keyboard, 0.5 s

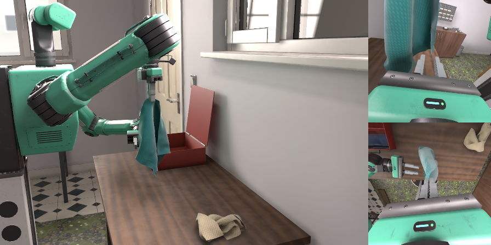R -132 206 1286, 0 100 -1, 52 -1 -85, 2. L -195 418 1342, 14 14 -98, -99 0 -14, 25. Base. Camera 618, 0 23 97, 100 2 0

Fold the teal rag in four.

R> x2
